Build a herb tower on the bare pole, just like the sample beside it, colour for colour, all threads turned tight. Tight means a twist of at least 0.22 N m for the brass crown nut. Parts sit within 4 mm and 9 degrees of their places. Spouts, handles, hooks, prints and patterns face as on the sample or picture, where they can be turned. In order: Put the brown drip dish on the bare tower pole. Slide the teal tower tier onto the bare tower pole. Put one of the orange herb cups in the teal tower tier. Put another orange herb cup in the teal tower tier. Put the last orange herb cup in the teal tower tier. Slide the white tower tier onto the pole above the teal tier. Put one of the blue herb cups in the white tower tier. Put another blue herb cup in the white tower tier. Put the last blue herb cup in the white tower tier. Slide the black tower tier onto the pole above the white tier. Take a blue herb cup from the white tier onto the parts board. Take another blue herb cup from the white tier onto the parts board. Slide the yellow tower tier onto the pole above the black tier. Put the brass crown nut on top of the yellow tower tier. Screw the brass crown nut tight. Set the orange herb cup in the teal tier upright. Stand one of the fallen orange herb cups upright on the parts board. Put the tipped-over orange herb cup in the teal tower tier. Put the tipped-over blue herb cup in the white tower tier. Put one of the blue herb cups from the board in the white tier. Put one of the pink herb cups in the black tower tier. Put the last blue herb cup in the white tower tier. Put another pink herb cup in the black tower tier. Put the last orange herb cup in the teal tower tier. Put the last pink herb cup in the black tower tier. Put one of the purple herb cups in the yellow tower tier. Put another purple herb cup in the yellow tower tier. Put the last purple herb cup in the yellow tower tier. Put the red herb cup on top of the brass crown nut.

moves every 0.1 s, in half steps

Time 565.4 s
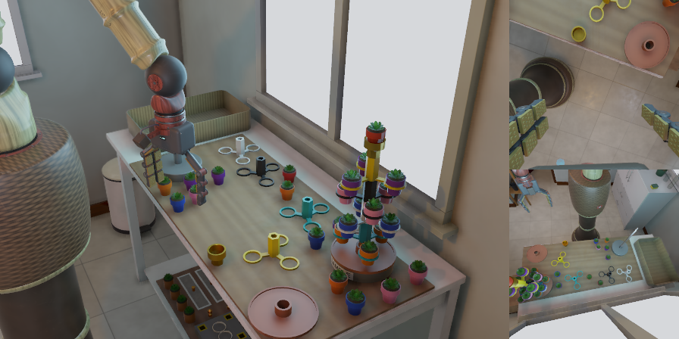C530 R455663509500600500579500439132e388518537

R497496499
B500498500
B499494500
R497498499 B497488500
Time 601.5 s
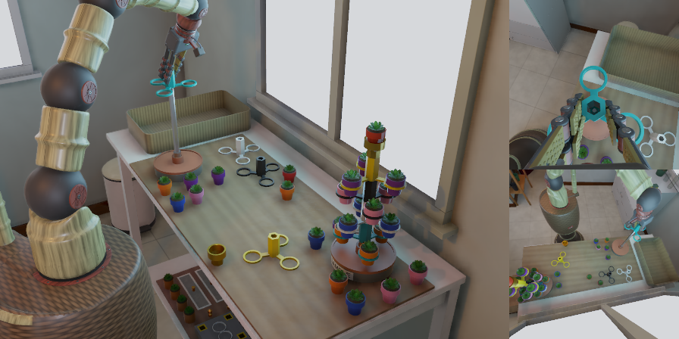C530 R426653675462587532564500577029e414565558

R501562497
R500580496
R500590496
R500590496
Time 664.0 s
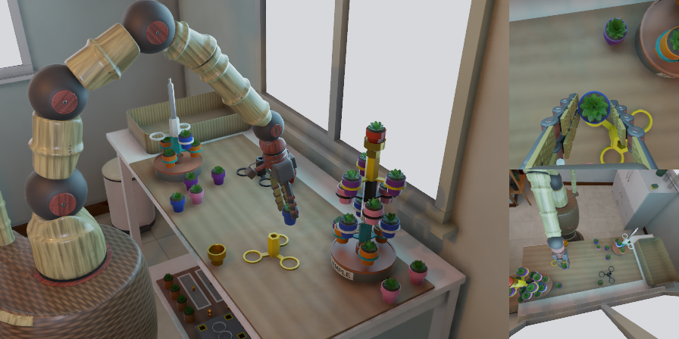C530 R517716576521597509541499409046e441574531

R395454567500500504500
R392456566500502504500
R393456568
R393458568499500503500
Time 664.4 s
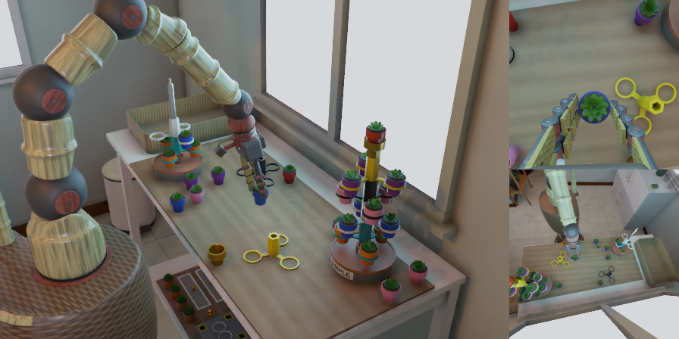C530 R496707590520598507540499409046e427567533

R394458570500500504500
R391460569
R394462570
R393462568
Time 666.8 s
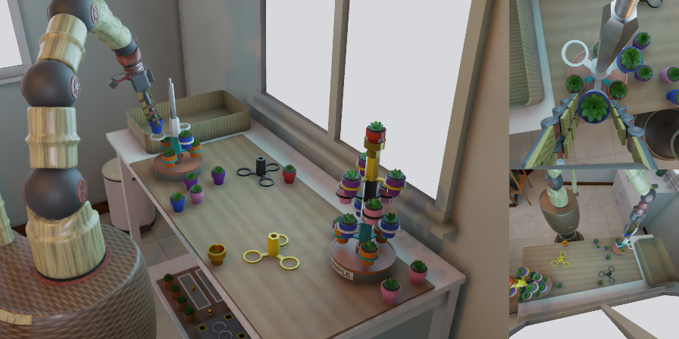C530 R409690672523597508539499408046e391578571

hold
R502496495
R504496494
hold
hold
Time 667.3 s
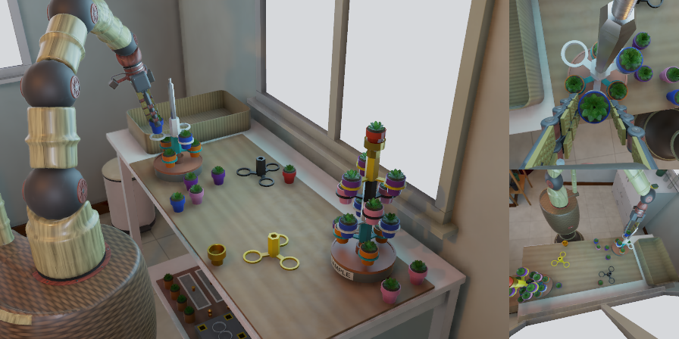C530 R409690672523597508540499408046e391577571

hold
R500510496
R499526494
R499540494
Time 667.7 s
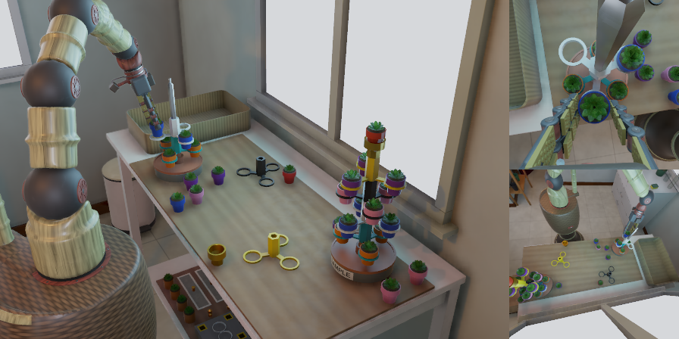C530 R409694672523597508539499408046e391578572

R499540498
R500530500
R499518498500500500516
hold
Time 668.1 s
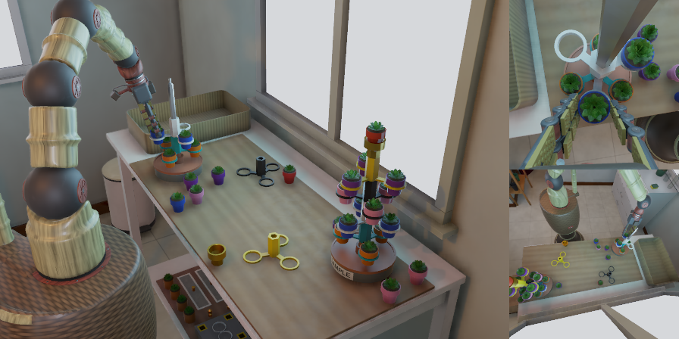C530 R409701672523597508539498408046e391581574

hold
R501496497502500499500
hold
hold
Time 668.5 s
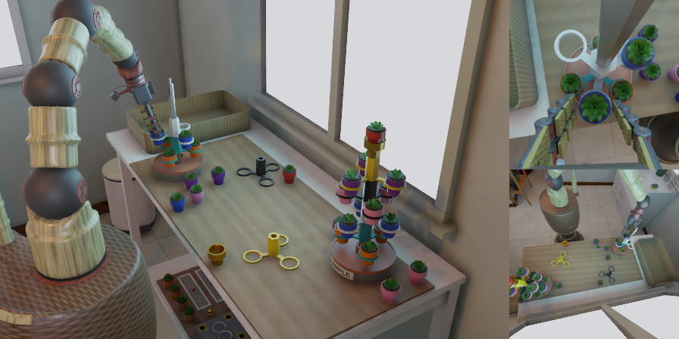C530 R409701672523597509539499408061e391582574

hold
hold
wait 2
R498484496
R496470493
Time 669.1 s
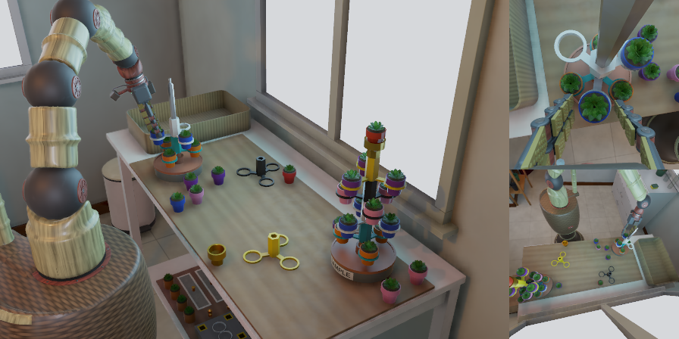C530 R409699672523597508539499408063e391581574

R496448482500502500500
R498434468499504503500
R502436445499506503500
R512454425499510503504
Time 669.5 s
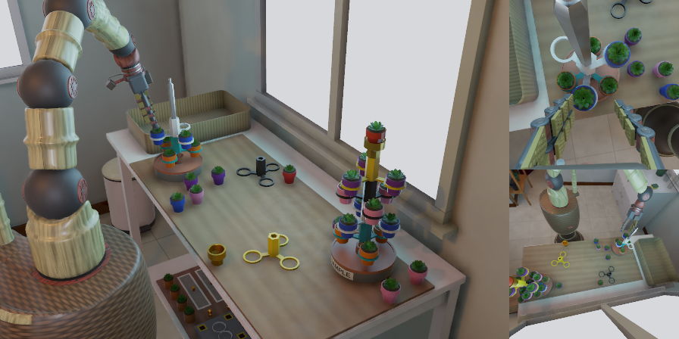C530 R409689664522597508537499407063e391574567

R524486404498514505500
R534508392499516507500
R546538390497518508500
R551554399496518506500
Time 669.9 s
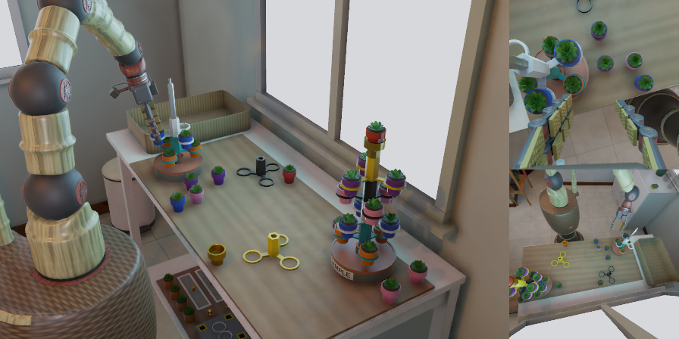C530 R416692644518598505526500403067e394567554

R552566406496516506500
R552570410498514505500
R551572408500512504500
R547572410499510503500
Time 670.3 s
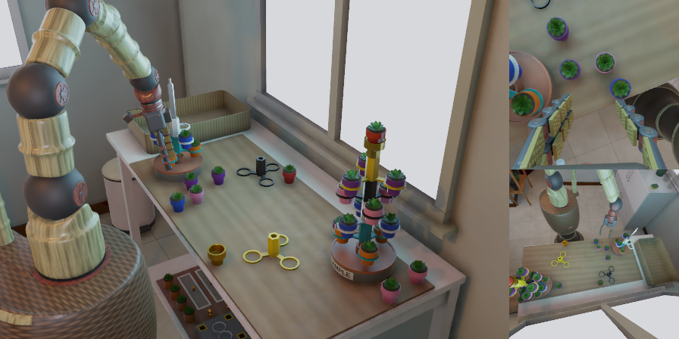C530 R427708626515599503517500401067e400567549

R539566421499508503500
R531558436
R520540455500502500500
R511524472
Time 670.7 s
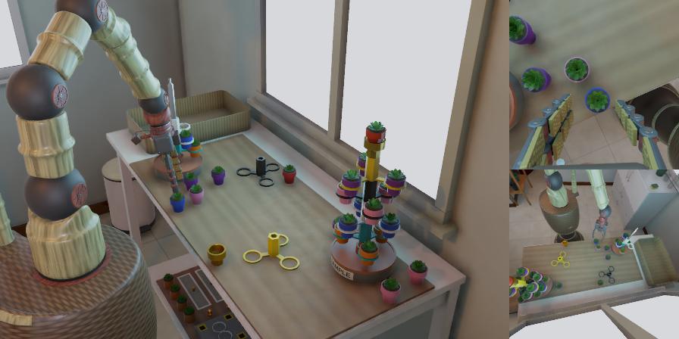C530 R433719614513599502514500401067e404570549

R505508487
hold
R501498497
hold
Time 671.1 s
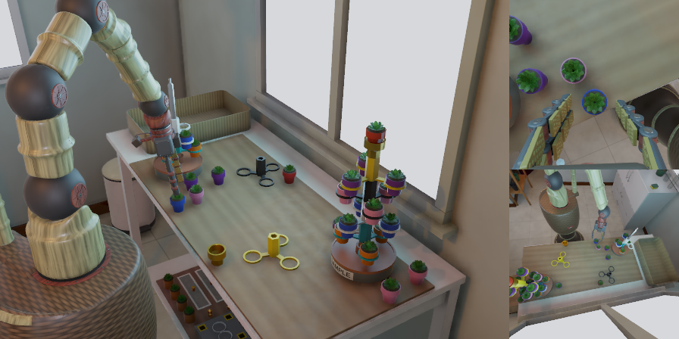C530 R433720614514599502514500401067e404570549

hold
R501506497
R498520496
R498540496500502500500
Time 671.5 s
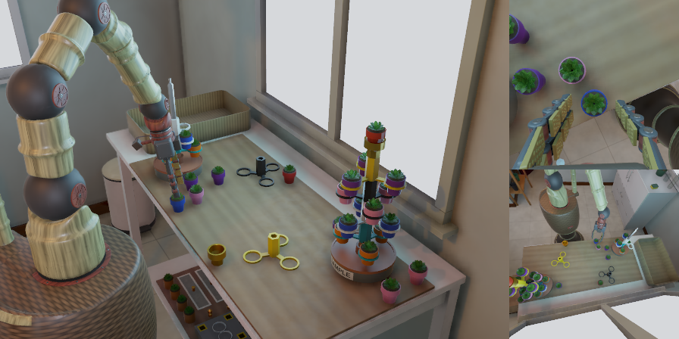C530 R433723613514599502514500401067e405571550

R498552496500502500493
R498546496
R498530496
R500512496
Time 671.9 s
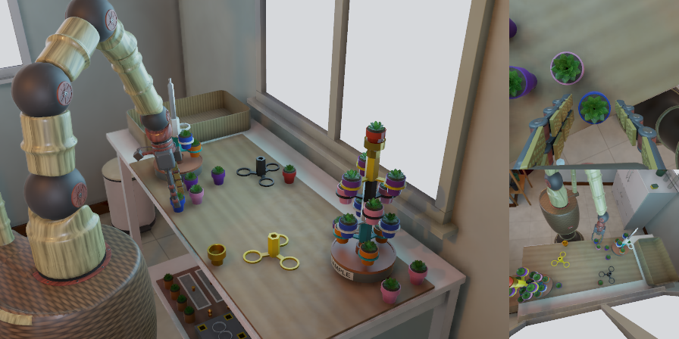C530 R433732613514599501513499401062e406577555

hold
hold
R499496498500500500485
hold
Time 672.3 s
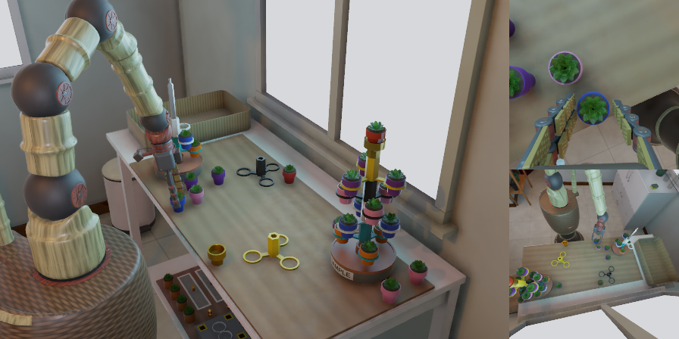C530 R432732613514599501513499401053e406577556

hold
hold
R501496497
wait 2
R495486498
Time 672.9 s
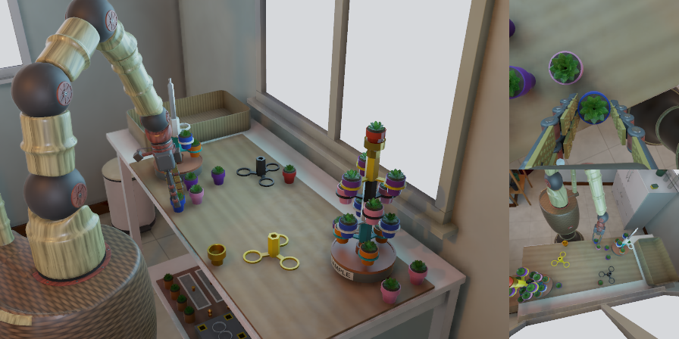C530 R433732613514599501513499401047e406577556

R485472501
R469452509501502502500
R450438520501506502500
R431430536501510502500
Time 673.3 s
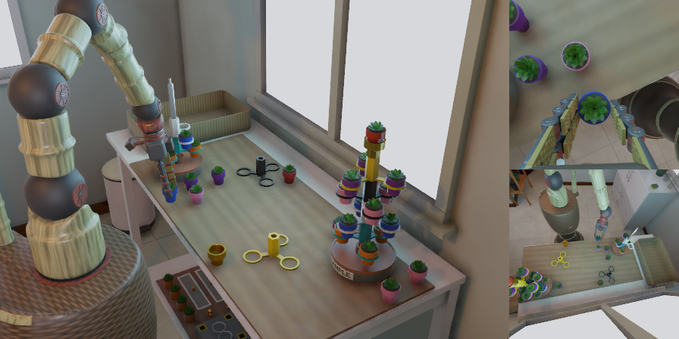C530 R425722616513599502510500401047e402573552

R418428551500512504500
R411430564498516505500
R413434572499518507500
R421436579501520506500
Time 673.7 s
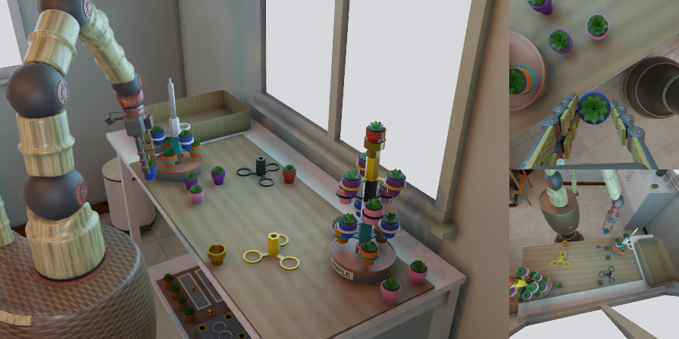C530 R407709629511599499499500400047e395569552

R431436587501524506500
R444434594500528504500
R457436599500530504500
R471436604501532502500
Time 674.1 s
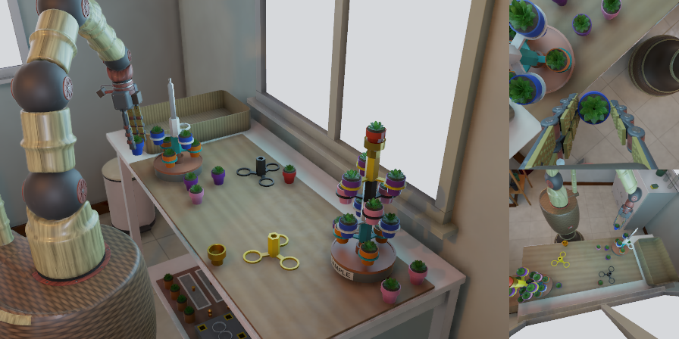C530 R396696649508600497479499402047e391571560

R481436607503534501500
R493438608503536501500
R504442607503538501500
R522450603500540500500
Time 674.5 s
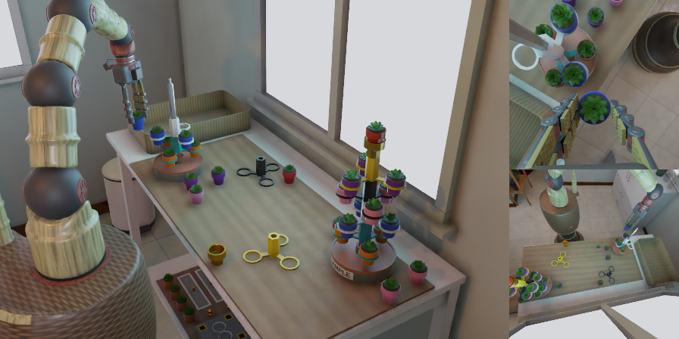C530 R395685672507600496455499411047e390579574

R539458597499540498500
R563474578500540496500
R582490558500540496500
R604508534498536496500
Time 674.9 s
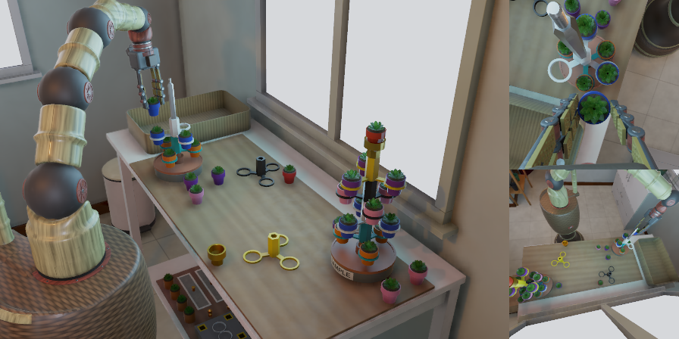C530 R408681688507599492431499427047e395592588

R613522518498532496500
R606534508497528495500
R585536505498522496500
R552534501498514496500
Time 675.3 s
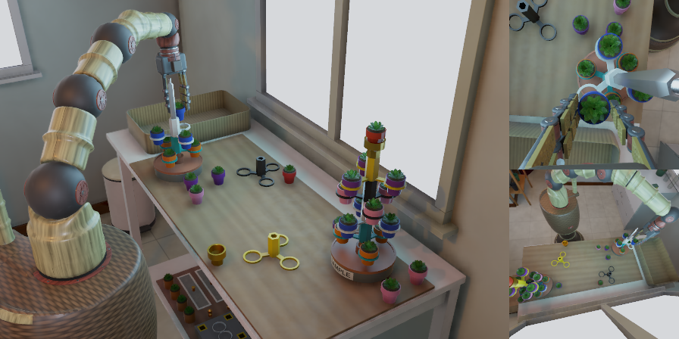C530 R428688691507599488419498441047e405603595

R524526499
R506512495
R500502496502500499500
R500496496
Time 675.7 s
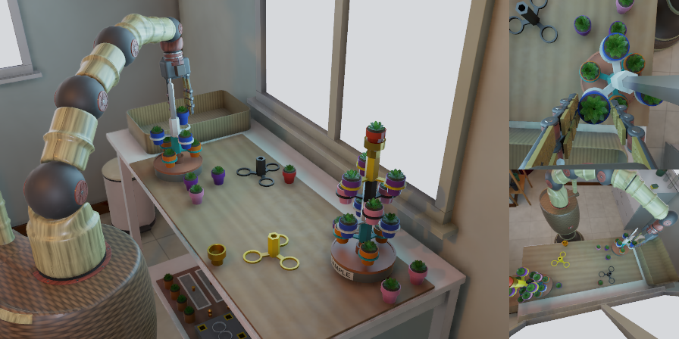C530 R430691691508599488418499442047e407606596

hold
hold
hold
R498510496
R496526497
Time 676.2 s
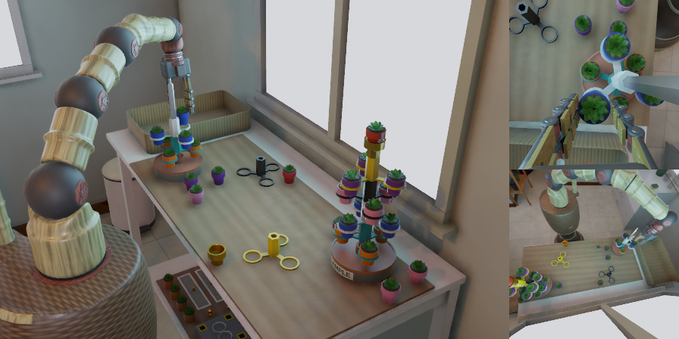C530 R430692691508599488418500442047e407606596

R496540495
R500538496
R502530495
R502518495500500500516
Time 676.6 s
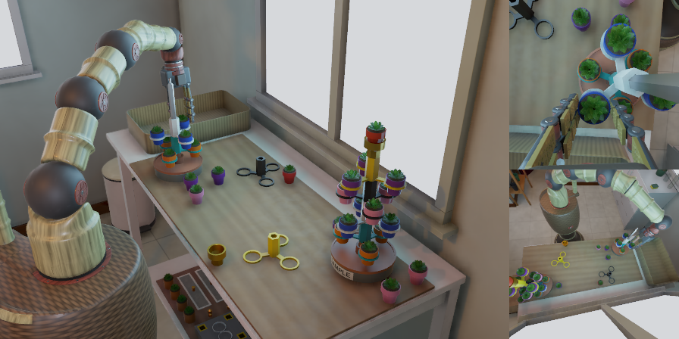C530 R429700691508599488418499442047e407609597

R500506496
hold
hold
hold
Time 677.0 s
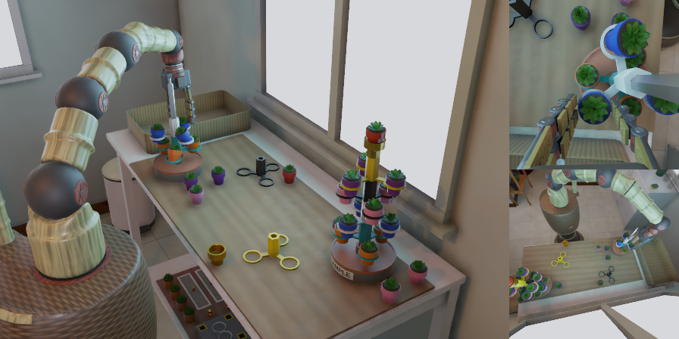C530 R429701691508599488418499442056e407609597

hold
hold
hold
hold
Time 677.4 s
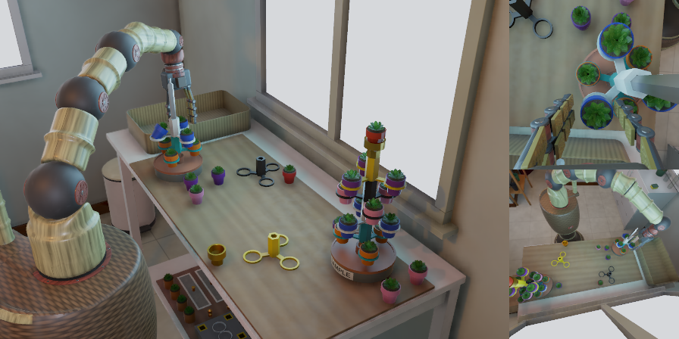C530 R430701691508599488418499442063e407609597

hold
R500494496
hold
hold
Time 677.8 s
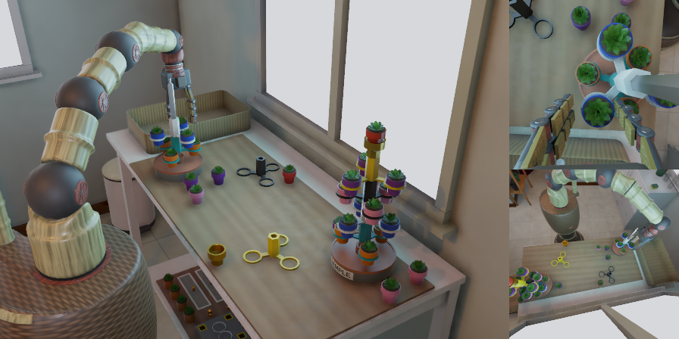C530 R429701691508599488418499442063e407609597

hold
R500496496
hold
hold
